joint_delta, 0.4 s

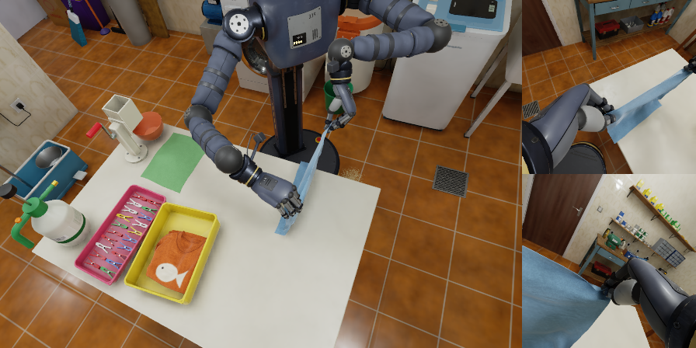R joints 49 47 -26 81 84 -56 -25, 676 -294 1120, 31 31 -90, 75 50 43, 0, tips 14 45 124, 22 50 126, 5 52 126, -12 46 122, -28 49 110. L joints 85 17 -81 115 54 -89 144, 474 -89 1122, 7 -64 -77, -81 -49 33, 0, tips 15 -43 124, 22 -52 126, 3 -44 124, -13 -47 122, -28 -49 109. Torso joints 775. Base. Camera 1020 -429 1879, -53 9 -84, 36 93 -12

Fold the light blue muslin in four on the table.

R539440464444453512502500t505532482i496479490m500489495l500500500 L493543481490471523449500t505466481i496523489m502507496r500500500l500500500 B500500500
